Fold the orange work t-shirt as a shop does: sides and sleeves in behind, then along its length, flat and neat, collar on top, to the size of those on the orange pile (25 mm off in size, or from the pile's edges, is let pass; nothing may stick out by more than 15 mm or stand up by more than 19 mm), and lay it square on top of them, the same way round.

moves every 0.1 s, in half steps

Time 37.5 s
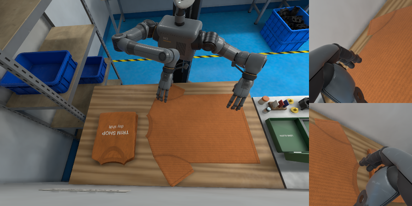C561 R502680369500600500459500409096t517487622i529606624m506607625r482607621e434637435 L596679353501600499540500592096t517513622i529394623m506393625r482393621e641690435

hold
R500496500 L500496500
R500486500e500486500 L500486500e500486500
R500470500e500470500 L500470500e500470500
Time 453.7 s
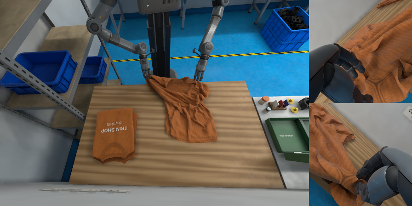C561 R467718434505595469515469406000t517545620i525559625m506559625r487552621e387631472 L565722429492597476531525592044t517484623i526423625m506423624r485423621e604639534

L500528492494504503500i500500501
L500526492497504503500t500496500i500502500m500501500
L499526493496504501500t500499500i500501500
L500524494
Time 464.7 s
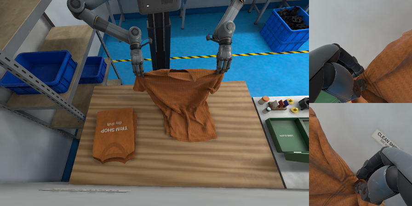C561 R465656389503591459505459409000t517546620i525559625m506559625r487551621e381599463 L579656388497591459507541591000t518454620i525440625m506441625r487448621e620610510

R499432482496500501500e497464500 L498432480496500501500
R498430480496500501500e497466500 L498432480496500501500
R497430479497500500500e497466503 L498430480497500500500e503482492
R497426479496500498500e498466504 L497426479496500498500e503464486
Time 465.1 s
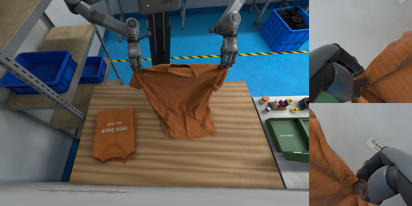C561 R465643385502590457505457410000t517546620i525559625m506559625r487551621e380591463 L578643384496590457507544590000t518454620i525440625m506441625r487448621e621603507

R497424479494500500500 L495426480496498498500e502454482
R495426480 L498424480494498500500e501460483
R495424480496500501500 L498424480
R495424480494500500500 L498424480497500500500
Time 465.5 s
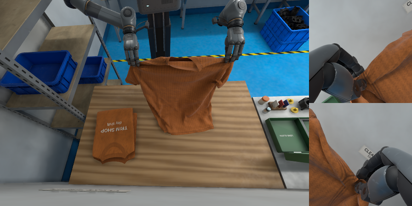C561 R464626380503589454506454411000t517546620i525559625m506559625r487551621e380584464 L577626379496589454506546588000t518454620i525440625m506441625r487448621e621594503

R495424480494500500500 L498424480494500500500
R495424480496498501500 L498424480494498500500
R494424481494498500500 L497424481494498500500
R495426483e503468506 L497424481494498500500
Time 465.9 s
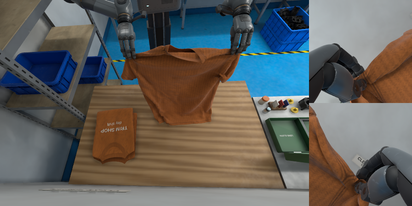C561 R463608375504587451506451413000t517546620i525559625m506559625r487551621e380579466 L576608374497587450506550586000t518454620i525440625m506441625r487448621e621589500

R495426483494500500500 L495424483494498500500
R494428484494498500500 L496428484494498500500
R494430484494498500500 L496430484494500500500
R494430484494500500500 L494430484494500500500
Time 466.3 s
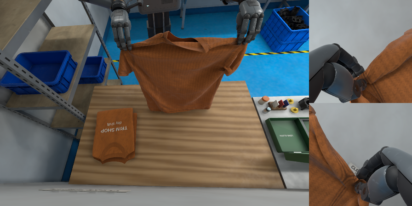C561 R462592372504585447507447415000t517546620i525559625m506559625r487551621e380573466 L575592370497585447505553584000t518454620i525440625m506441625r487448621e619587495

R493434487494500500500 L495432486494498500500
R493436487494498500500 L493434487494498500500
R493438487494498500500 L495438488494498500500
R493442490494500500500 L495442488494498500500
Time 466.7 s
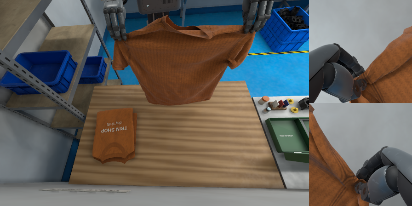C561 R461578369505583444508444418000t517546620i525559625m506559625r487551621e381570466 L574578367497582444504557582000t518454620i525440625m506441625r487448621e618586489

R495444491494500500500e504482502 L496444490494498500500
R493448490494498500500 L496446490494498500500i498527488
R495452491494498500500 L496452493494498500500
R496456493494500500500 L496456493494498500500m500514493e493490487
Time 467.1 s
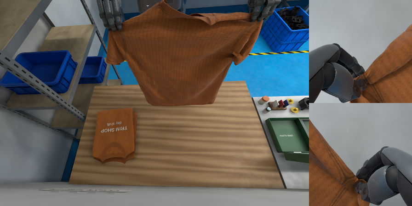C561 R460567367506581441508441420000t517546620i525559625m506559625r487551621e383567466 L573566365498580440503560580000t518454620i525440625m506441625r487448621e615584484

R495460494494500500500 L495460494494500500500t504471483e491486484
R495466494 L497466494
R497478497 L497478497497500500500r500501500
hold
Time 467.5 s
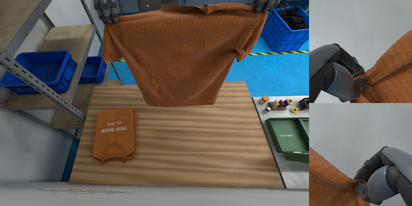C561 R459561365506579440508439421000t517546620i525559625m506559625r487551621e383566466 L572561364498579438503562579000t518454620i525440626m506441625r487449621e614582482

Li498527487
L501500501
hold
hold
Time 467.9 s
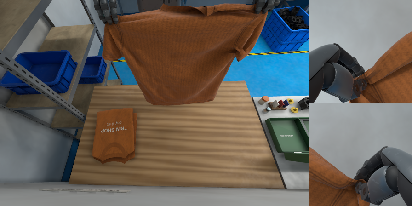C561 R459561365506579440508439421000t517546620i525559625m506559625r487551621e383566466 L572561364498579438503562579000t518454620i525440626m506441625r487449621e614582482

hold
hold
hold
hold
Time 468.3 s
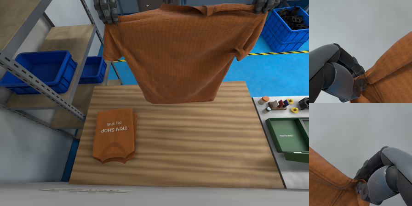C561 R459561365506579440508439421000t517546620i525559625m506559625r487551621e383566466 L572561364498579438503562579000t518454620i525440626m506441625r487449621e614582482

hold
hold
hold
hold
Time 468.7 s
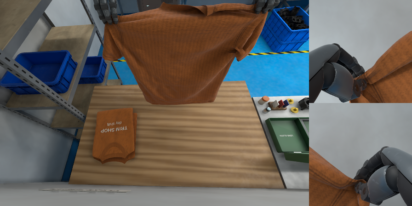C561 R459561365506579440508439421000t517546620i525559625m506559625r487551621e383566466 L572561364498579438503562579000t518454620i525440626m506441625r487449621e614582482

hold
hold
hold
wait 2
B504500506
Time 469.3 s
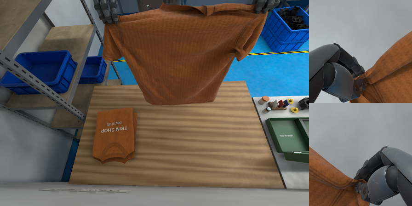C561 R459561365506579440508439421000t517546620i525559625m506559625r487551621e383566466 L573561364498579438503562579000t518454620i525440626m506441625r487449621e614582482

B512500520
R503500497 L503500497 B523501538
R507504490500498500500 L509506492 B532502553
R513506488 L515508489501498501500 B538502562
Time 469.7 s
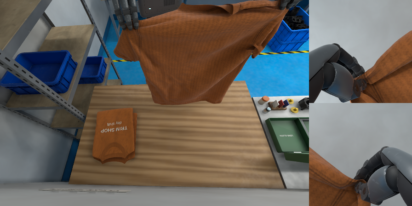C561 R481561352515579440518439423000t517546620i525559625m506559625r487551621e392566446 L593560365506579438493562578000t518454620i525440626m506441625r487449621e620582485

B541502564
B540502563
B536502557
B528501545
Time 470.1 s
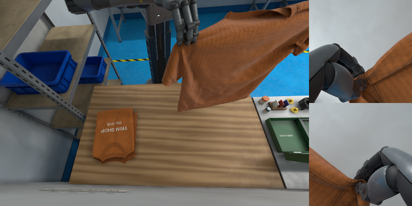C561 R515562336524579444531439427000t517546620i525559625m506559625r487551621e413566411 L624561368516579441479561576000t518454620i525440626m506441625r487449621e629582494

B518501528
R490494507 L493496507 B509500511
R486494505 L490494504 B507500493
R487496504 L489494502 B514500474
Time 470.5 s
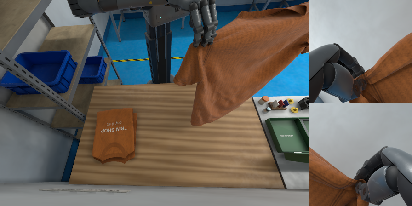C561 R525561333527579445535439429000t517546620i525559625m506559625r487551621e420566402 L633561370519579441475562575000t518454620i525440626m506441625r487449621e632582494

R490500498500502500500 L492498497 B525499456
L499506484 B535498443
R500510479 L502510476503502500500 B541498436
B541498437
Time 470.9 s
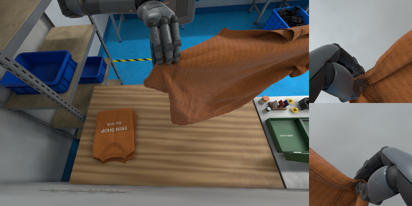C561 R499561315516579441521439423000t517546620i525559625m506559625r487551621e410566403 L612561332507579439490561578000t518454620i525440626m506441625r487449621e634582460

B538498440
B532499448
L496490520 B523499463
R501494513 B512500481
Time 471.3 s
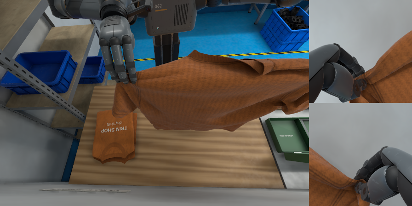C561 R478561306508579440510439421000t517546620i525559625m506559625r487551621e400566405 L591561307499579439501561579000t518454620i525440626m506441625r487449621e631582426

R508496509 L509496510
R511496506 L514496509499498501500
hold
L501498504
